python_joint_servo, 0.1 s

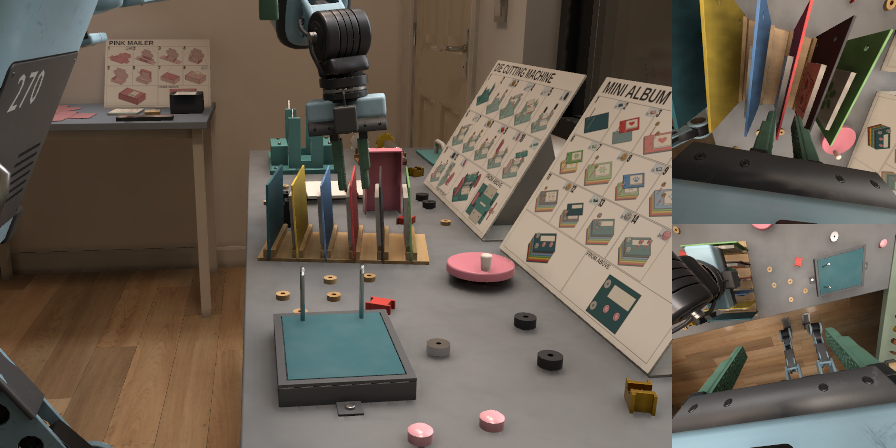R joints 135 3 -79 97 -69 99 -83, 365 60 358, 1 0 -100, 0 -100 0, 110. L joints 130 39 -119 111 -92 64 -29, 486 182 120, 10 -2 -99, 98 -18 10, 22. Torso joints 416. Base. Camera 351 -842 348, 10 96 -27, 99 -11 0
right.servo_j([2.359, 0.060, -1.371, 1.692, -1.210, 1.736, -1.445])
right.gripper.move(0.110)
left.servo_j([2.272, 0.673, -2.081, 1.931, -1.600, 1.122, -0.515])
left.gripper.move(0.022)
torso.move(0.416)
base.move(0.000, 0.000, 0.000)

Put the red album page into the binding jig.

left.gripper.move(0.000)
